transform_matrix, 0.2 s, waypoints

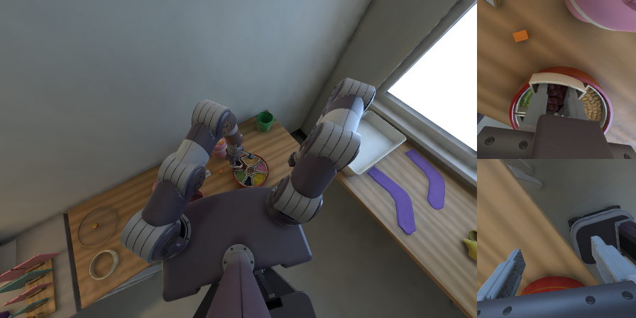R 261 -382 99, 0 0 -100, -99 12 0, 94. L 383 -84 96, 0 1 -100, 67 -74 -1, 27. Base. Camera 3 -18 908, 43 -10 -90, -23 -97 0
right matrix: -0.124 -0.992 0.000 0.261 -0.992 0.124 0.004 -0.382 -0.004 0.001 -1.000 0.099; gripper: 0.094
left matrix: 0.741 0.672 0.002 0.383 0.672 -0.741 0.009 -0.084 0.008 -0.006 -1.000 0.096; gripper: 0.027
base: 0.000 0.000 0.000

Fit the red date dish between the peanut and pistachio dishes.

right matrix: -0.108 -0.994 0.000 0.262 -0.994 0.108 0.004 -0.381 -0.004 0.001 -1.000 0.099
left matrix: 0.686 0.728 -0.002 0.388 0.728 -0.686 0.002 -0.106 0.000 -0.003 -1.000 0.091; gripper: 0.032
base: 0.000 0.000 -0.001
